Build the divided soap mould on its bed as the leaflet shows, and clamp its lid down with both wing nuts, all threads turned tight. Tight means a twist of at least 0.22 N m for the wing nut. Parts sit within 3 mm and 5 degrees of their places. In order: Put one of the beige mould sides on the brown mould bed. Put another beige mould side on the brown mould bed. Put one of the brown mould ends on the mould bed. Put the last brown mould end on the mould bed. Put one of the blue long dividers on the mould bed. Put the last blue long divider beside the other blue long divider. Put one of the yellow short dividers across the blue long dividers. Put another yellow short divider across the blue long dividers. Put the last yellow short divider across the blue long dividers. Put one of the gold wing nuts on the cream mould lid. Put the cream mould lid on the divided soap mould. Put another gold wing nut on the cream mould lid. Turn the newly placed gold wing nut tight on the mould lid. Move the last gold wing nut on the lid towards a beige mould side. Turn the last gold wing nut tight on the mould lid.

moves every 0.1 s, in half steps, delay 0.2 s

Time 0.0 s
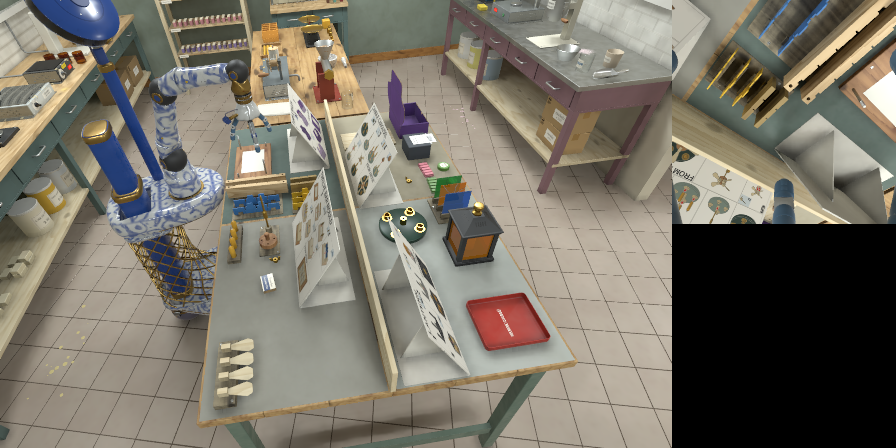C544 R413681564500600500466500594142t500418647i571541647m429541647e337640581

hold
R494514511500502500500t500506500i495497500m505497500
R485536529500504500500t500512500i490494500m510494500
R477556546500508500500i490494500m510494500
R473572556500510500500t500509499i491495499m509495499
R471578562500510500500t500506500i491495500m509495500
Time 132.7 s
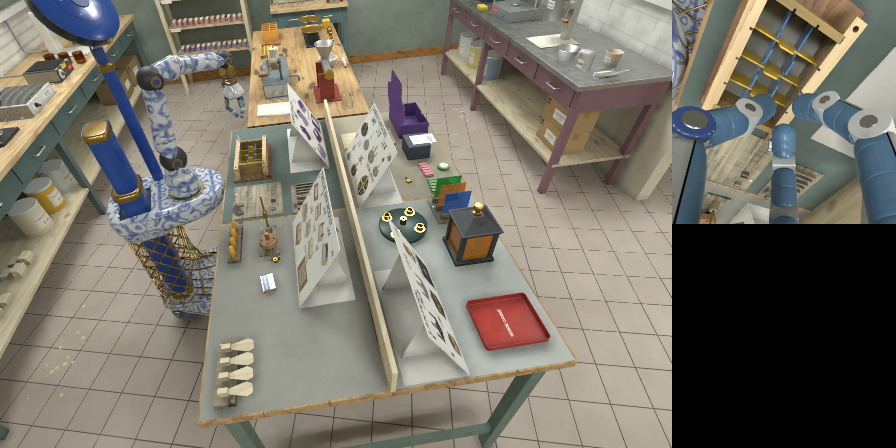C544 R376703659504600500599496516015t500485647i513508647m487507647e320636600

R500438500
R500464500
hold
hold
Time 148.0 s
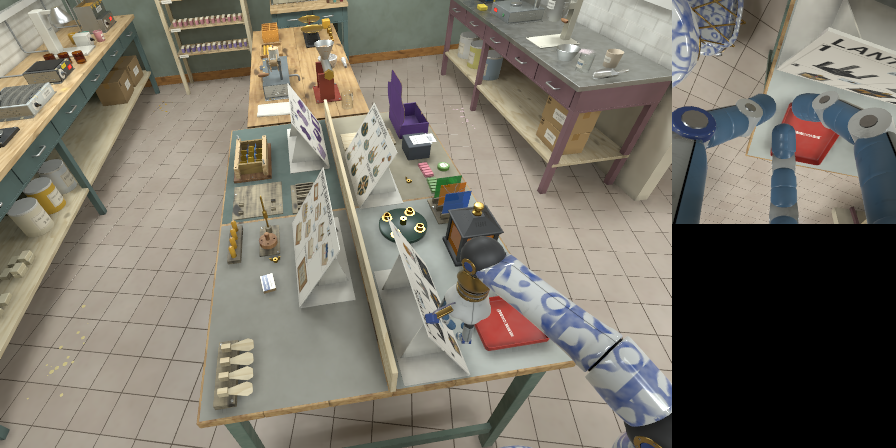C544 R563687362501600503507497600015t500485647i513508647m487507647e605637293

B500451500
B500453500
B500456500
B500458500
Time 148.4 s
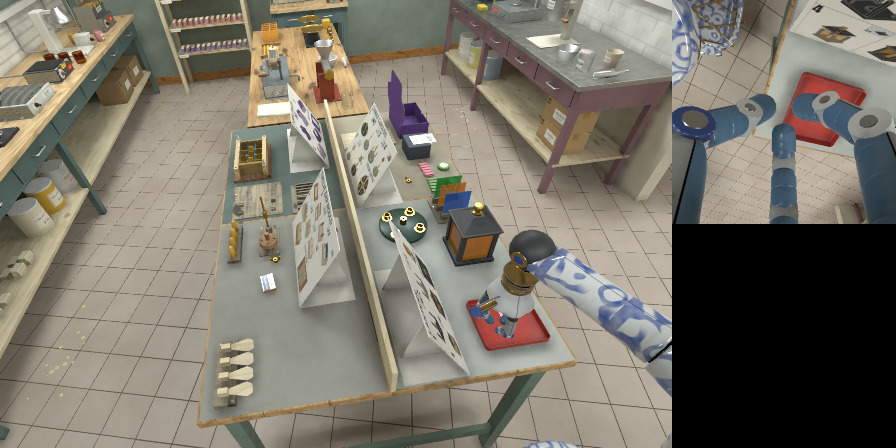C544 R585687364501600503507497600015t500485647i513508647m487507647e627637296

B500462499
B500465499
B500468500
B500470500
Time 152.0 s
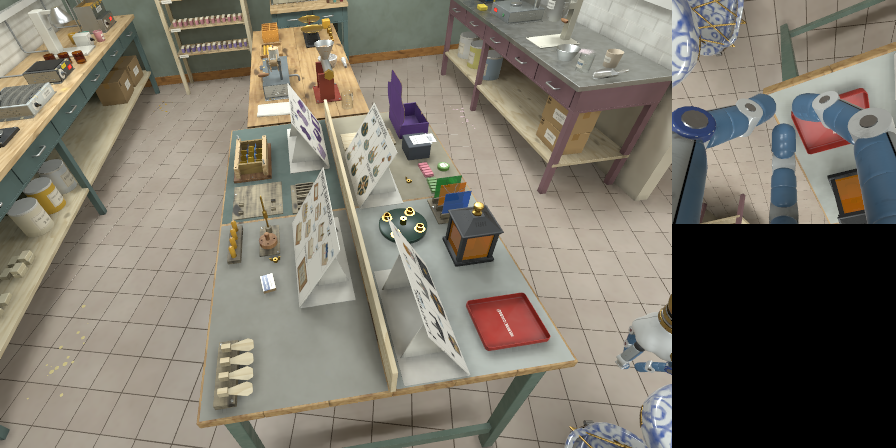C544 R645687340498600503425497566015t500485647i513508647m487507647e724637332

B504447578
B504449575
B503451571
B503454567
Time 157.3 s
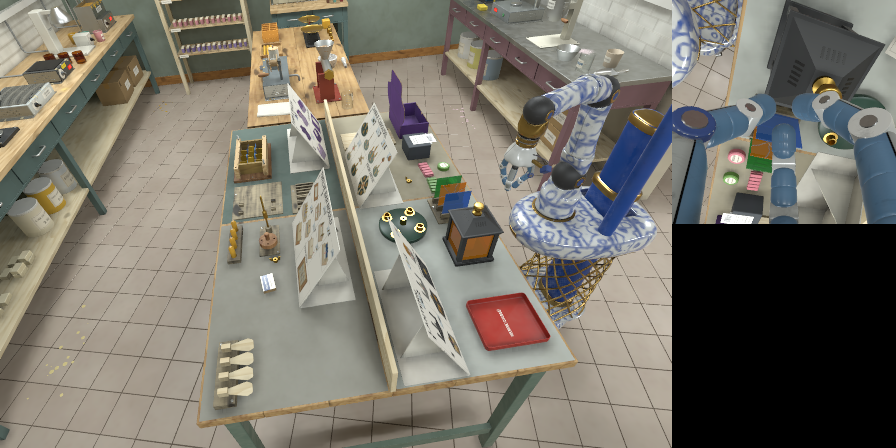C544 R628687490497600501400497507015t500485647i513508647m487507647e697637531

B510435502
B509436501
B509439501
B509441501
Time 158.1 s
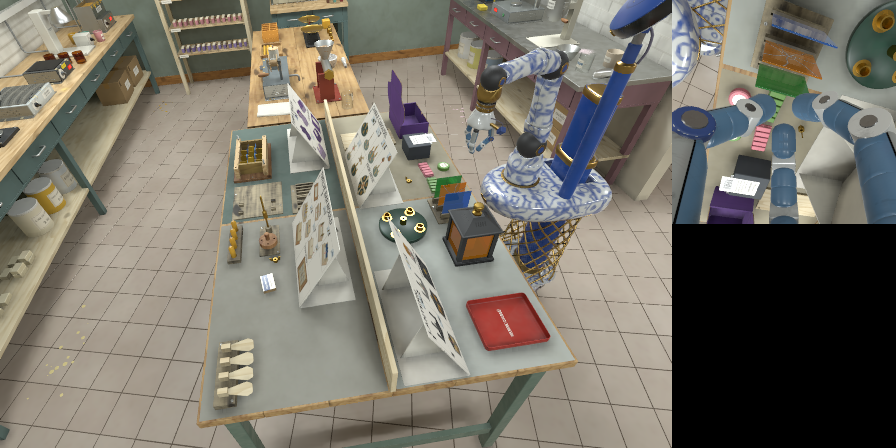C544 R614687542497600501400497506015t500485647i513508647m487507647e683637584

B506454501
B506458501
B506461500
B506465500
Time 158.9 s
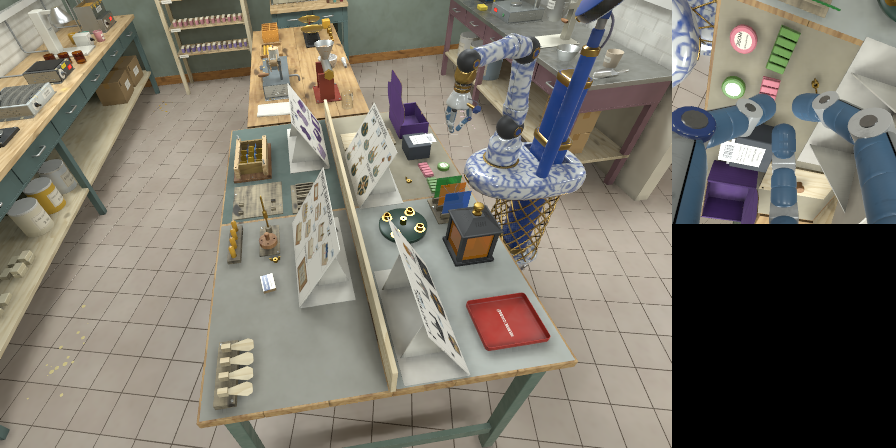C544 R604687577497600501400497506015t500485647i513508647m487507647e672637620

B502485501
B502488501
B501493500
hold
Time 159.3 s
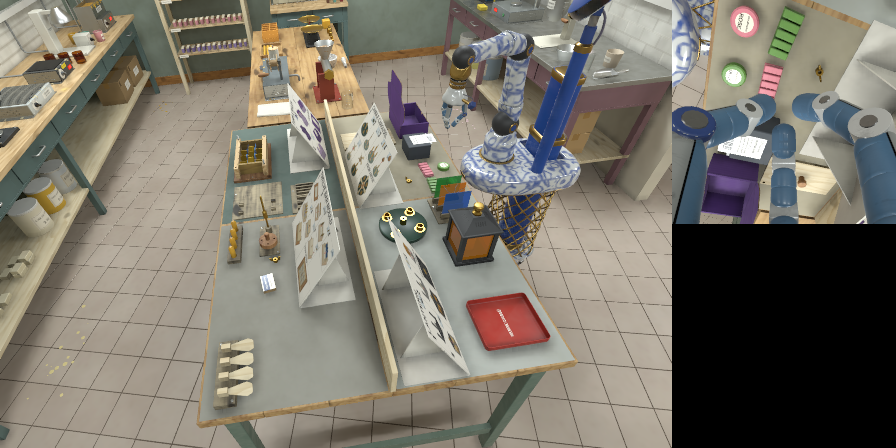C544 R602688584497600501400497506015t500485647i513508647m487507647e670637629

hold
hold
hold
hold
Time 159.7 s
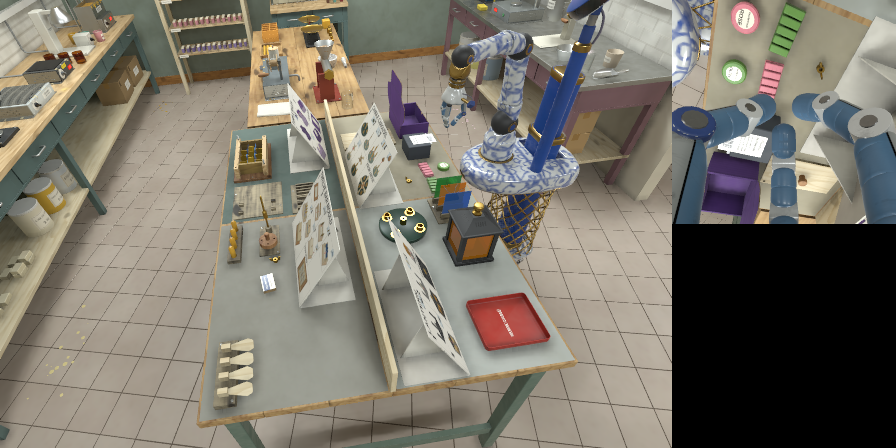C544 R602687585497600501400497506015t500485647i513508647m487507647e669637630

hold
R479524507500488500500t500495500i504502500m496502500
R458552515501474497500t500490500i508505500m492505500
R441572521501464497500m492505500
R434580524499458498500
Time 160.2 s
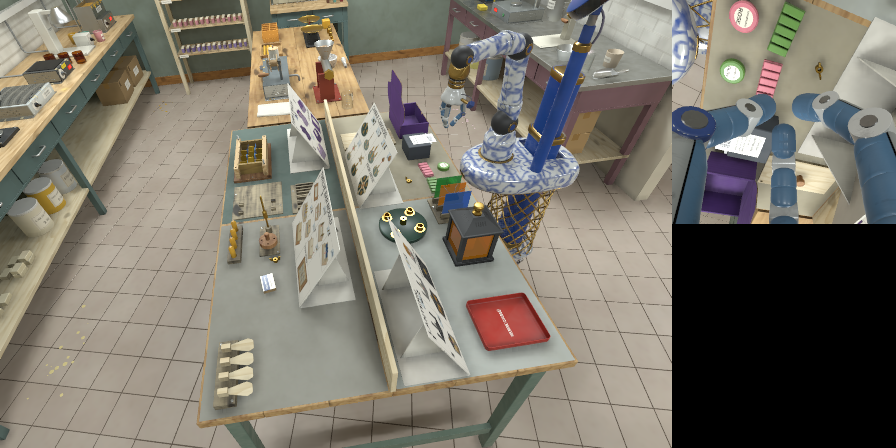C544 R600689586497600501400497502016t500484647i514508647m486508647e668637630

R432584525499456498500
R430584526500458500500
R430586526500458500500
R436588523500458500500
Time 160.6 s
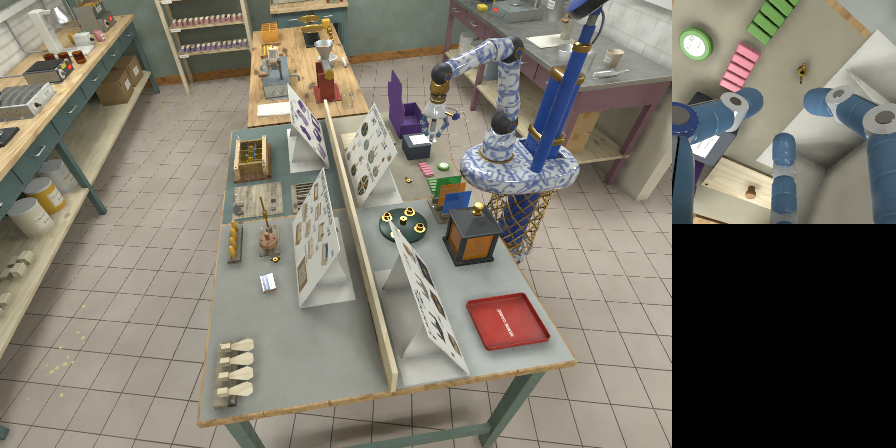C544 R587706590499600501404499473033t500475647i521512647m479512647e658639628

R448590520500466500500
R462588513498476501500
R474588510498484501500
R483586506501488502500
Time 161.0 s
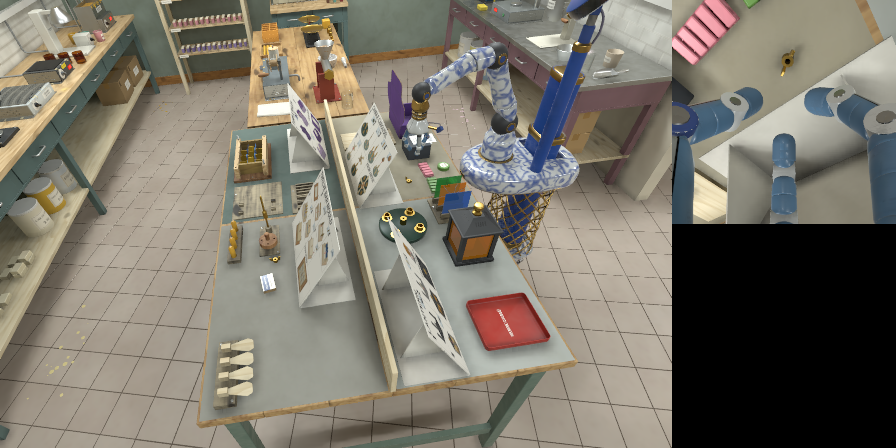C544 R573725595501600501415501447034t500475647i521513647m478513647e645643626

R491582504501492502500
R495576503
R496568502
R498558501498498501500
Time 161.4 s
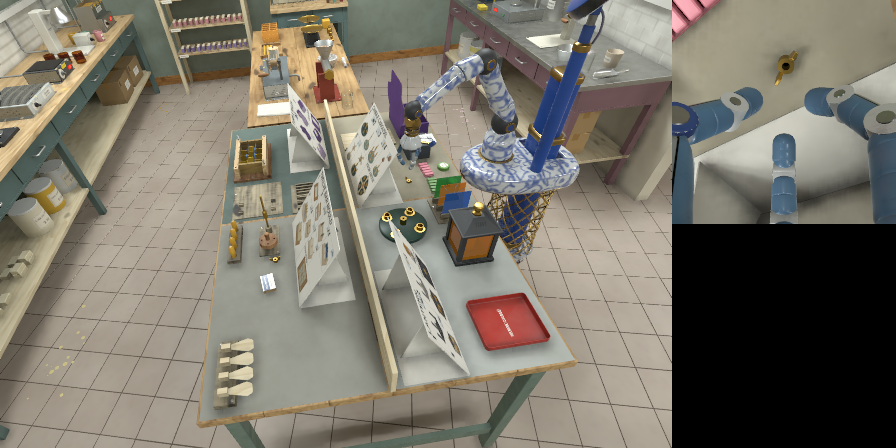C544 R569744596501600500421501439034t500475647i521513647m478513647e636648625

R500534500
hold
R502500499501500502500
hold
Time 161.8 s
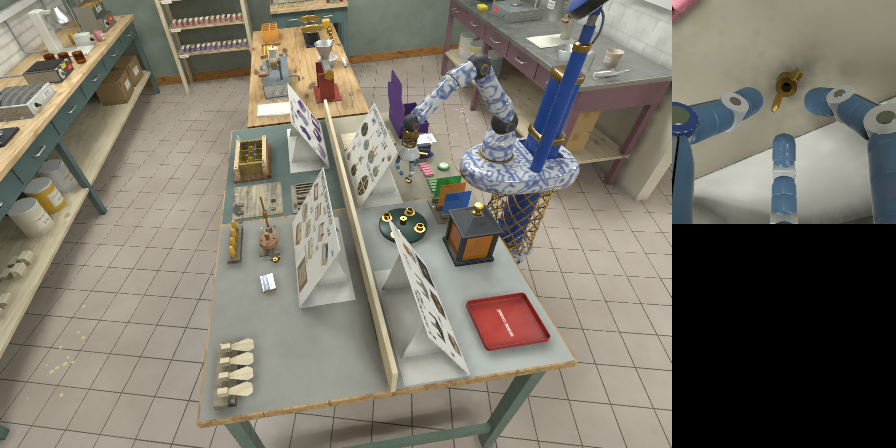C544 R568756597501600500422500438034t500475647i521513647m478513647e631651624

R500498500
hold
hold
R505516496500506500500
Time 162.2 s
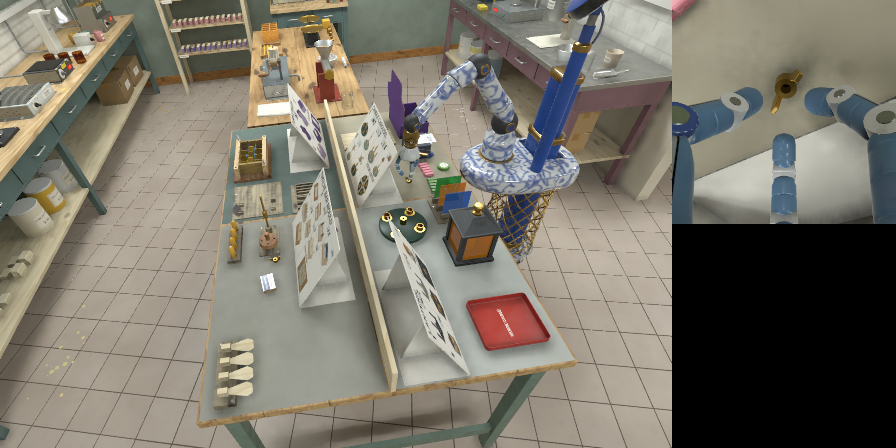C544 R568756597500600500422500438034t500475647i521513647m478513647e632651623

R508534494500510500500t500503500i497498500m503498500
R506538495t500506500i495497500m504497500
R502532499m504497500
R501520502t500506500i494497499m505497500
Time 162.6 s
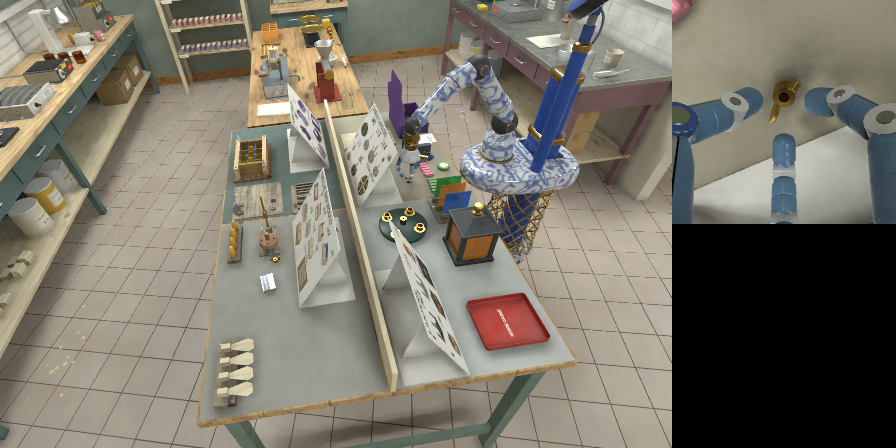C544 R569760596500600500419500441033t500475647i521512647m479512647e631652623

Rt500505500i494497499m505498500
Rt500505500i495497500m505498500
Rt500506500i496497500m505497500
Rt500500499i500499500m505497500
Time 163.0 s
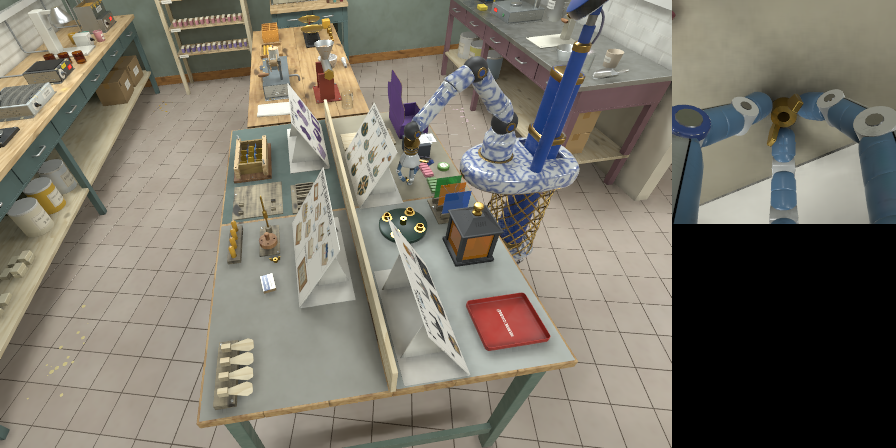C544 R569764596500600500419500441018t500483647i514509647m485509647e629653622

Rt500500499m503498500
Rt500510495i488492493m510494494
Rt500519491i479487486m518489487
Rt500524487i472483480m524485481
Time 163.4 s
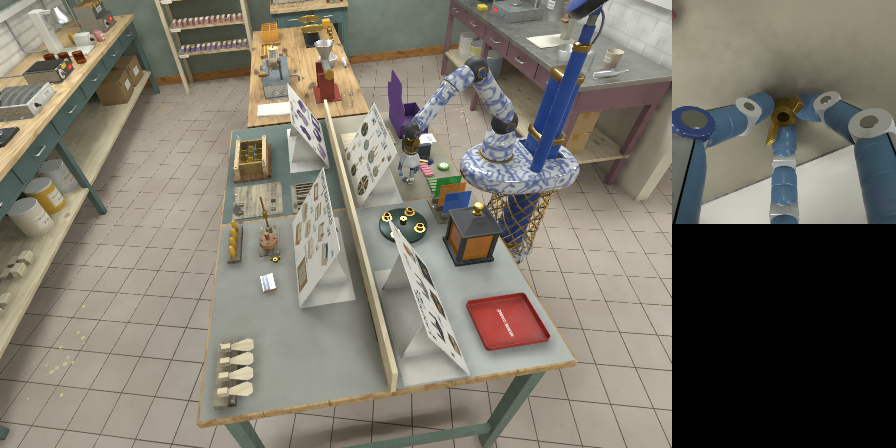C544 R569764596500600500419500441016t500483647i514509647m488507648e629653622

Rm523487482
Rt500519489i476484483m520489486
Rt500516492i482486488m516493490
R501496502
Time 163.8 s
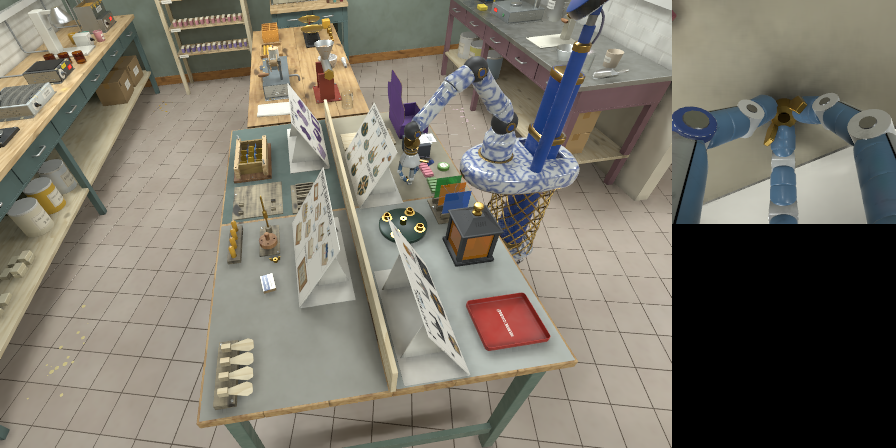C544 R569764596500600500419500441011t500486646i511508646m489505645e629653622

R501474517500502500500
R503450536500504500500
R507434558500506500500
R509428575500506500500t500517491i480484486m518491489
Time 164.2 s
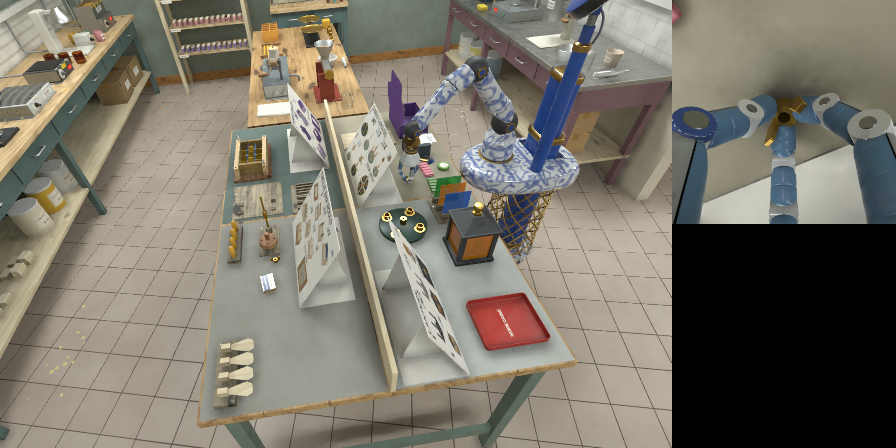C544 R569762597500600500419500442011t500486646i512508647m489506646e630652623

R507428583499508498500t500519490i478483484m520490487
R507430587501508497500t500521488i476482481m522489484
R499438593502510499500t500522488i475481480m523488484
R490450597502510499500
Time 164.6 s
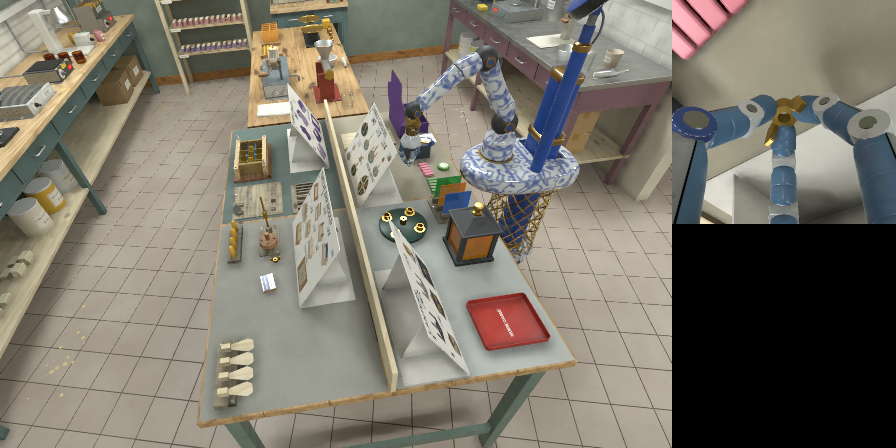C544 R571747612500600499416499446011t500486646i512508647m490506646e640645630

R476470601502510499500m523489484
R467490604502512499500
R459506603500512500500
R454516601500510500500
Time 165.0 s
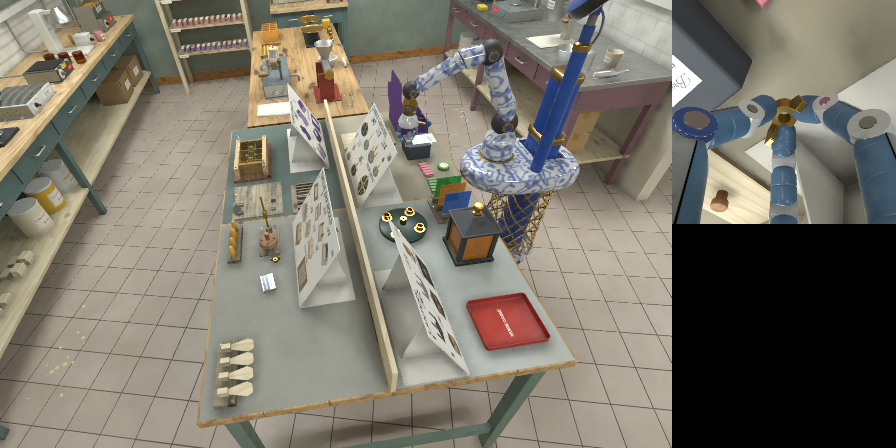C544 R569737633500600500412500452011t500486646i512508647m490506645e644643636

R452520597500510500500
R451522598502512499500
R451522598503512501500
R452522597501510502500
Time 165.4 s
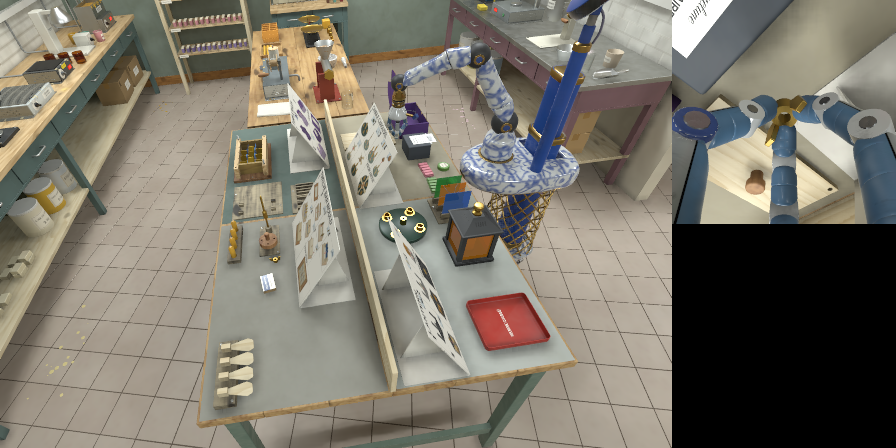C544 R560739654501600499409500459011t500486646i512508647m490506645e634648643

R452522597501510502500
R453524594501512502500
R458536581501510502500i475480480m523489485
R465548567501508502500
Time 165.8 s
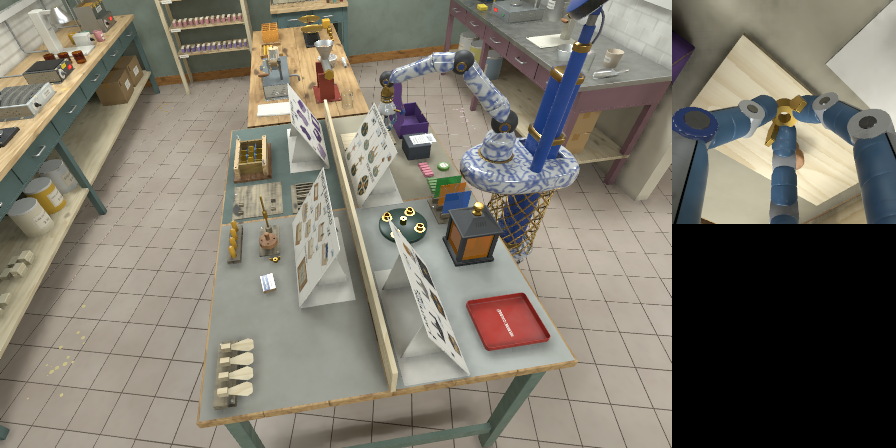C544 R549744676501600499406501467011t500486646i512508647m490506645e622659652

R478554539
R491550518
R497530503
R498510501
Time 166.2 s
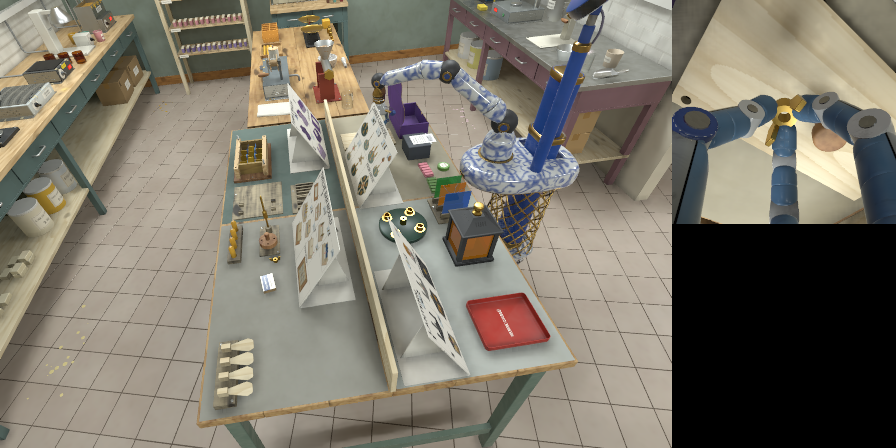C544 R542753690501600499404501472011t500486647i512508647m490506645e614671660

hold
hold
R497508499497496499500t501522487m522490485
R494516501496490495500
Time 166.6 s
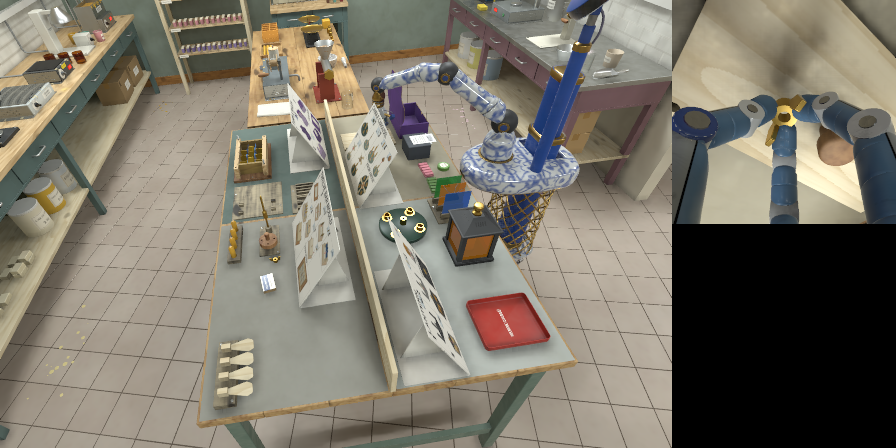C544 R541757690501600499404500472011t500486647i512508647m490506645e613672660

R492520502496488495500
R492516502494490496500
R497510499
R498508501
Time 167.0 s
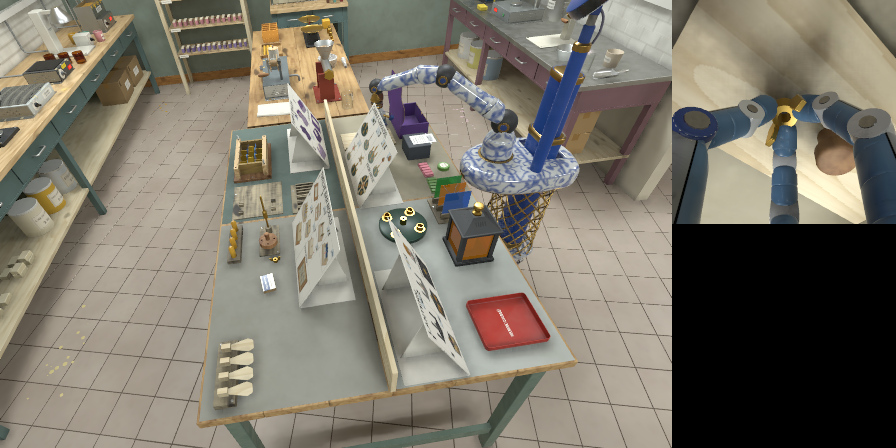C544 R540760691503600497406502467011t500486646i512508647m490506645e611676662

hold
R500502500t501522487i475480479m521490486
hold
hold
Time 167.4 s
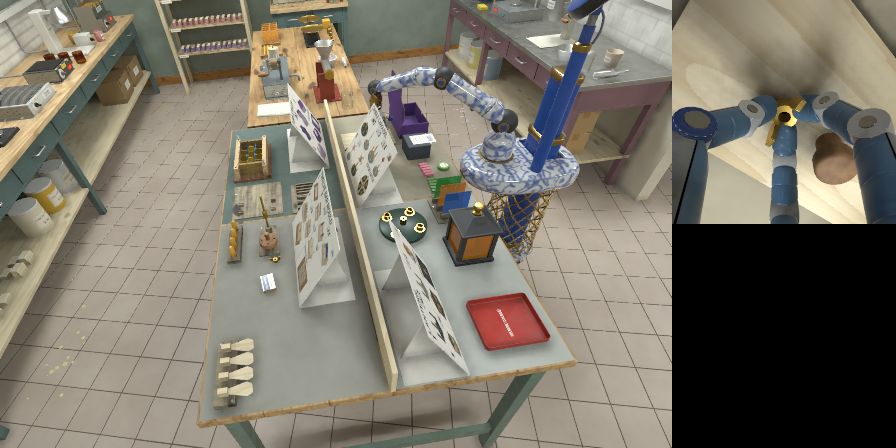C544 R540762691504600495406502465011t500486646i512508647m490506645e610679663

Rt501511494i486489491m511495494
R500500500t500500501i499500500m501500500
R500498500t500499500i501500500m499500500
Rt500499500i501500500m499501500
Rt500498499i501500499m499501499
Rt500498499i502501499m498501499
